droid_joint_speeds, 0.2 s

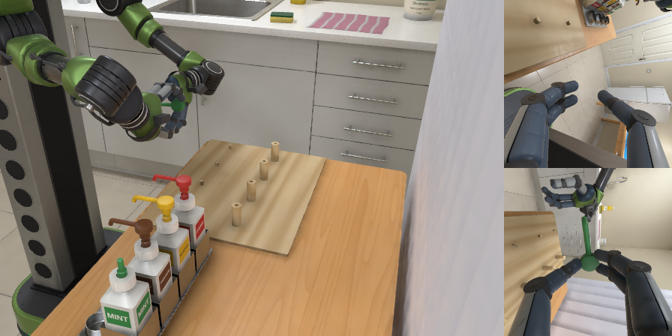R joints 26 -3 98 37 -105 -110, 419 -176 1003, 4 98 -21, -7 21 98, 17, tips 0 -17 144, 12 17 146, -12 18 146. L joints -6 -10 71 94 -102 44, 301 -34 884, -3 -88 -48, -36 -43 83, 28, tips 0 23 146, 12 -22 147, -12 -22 147. Torso joints 765. Base. Camera 856 -996 1394, -27 82 -50, 95 32 1

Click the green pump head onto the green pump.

[0.03, 0.15, 0.22, -0.44, 0.13, -0.08, 0.98, 0.000, 0.000, 0.000, 0.000, 0.000, 0.000, 0.000, 0.000, 0.000, 0.04, -0.18, 0.21, -0.68, 0.02, -0.31, 0.78, 0.000, 0.000, 0.000, 0.000, 0.000, 0.000, 0.000, 0.000, 0.000, 0.000, 0.000, 0.000, 0.00]
